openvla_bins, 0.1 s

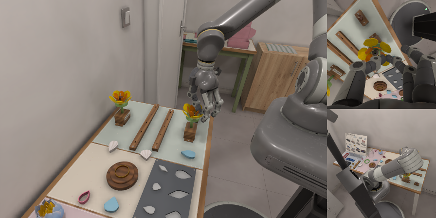R 143 -6 795, -4 82 56, 60 47 -64, 0, tips 0 1 170, 30 60 178, 0 20 177, -30 60 178. Camera 602, 5 -82 -57

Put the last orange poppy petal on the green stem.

128 128 128 128 128 128 0 128 128 128 128 128 128 128 128 128 128 128 128
